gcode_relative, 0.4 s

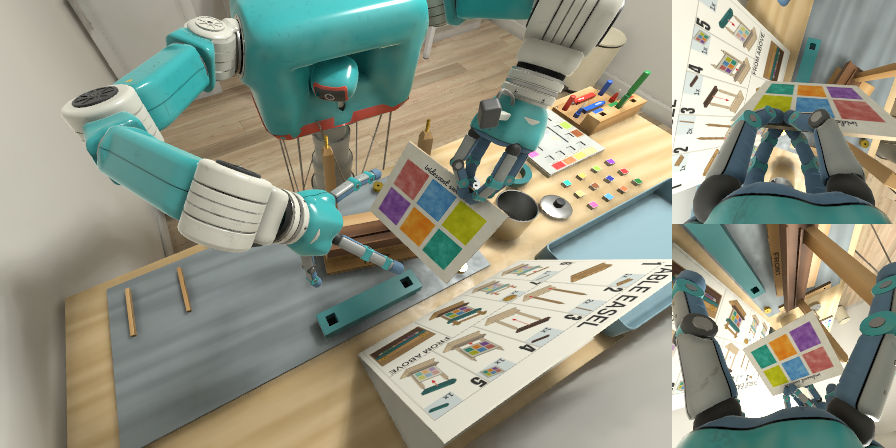R 545 -173 255, -13 63 -77, -40 68 62, 126, tips 0 -90 112, 98 0 107, 0 90 113, -99 0 106. L 581 -5 304, 26 -42 -87, -48 -84 27, 3, tips 0 8 122, 9 0 122, 0 -8 123, -9 0 122. Base. Camera 772 -273 646, -52 19 -83, 37 93 -2

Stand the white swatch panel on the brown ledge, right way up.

T1 G91 G1 X-41.0 Y-70.9 Z-18.1 A-23.6 B-5.1 C5.7 S126.1
T2 G91 G1 X-43.7 Y36.2 Z6.9 A7.3 B5.1 C22.3 S0.0
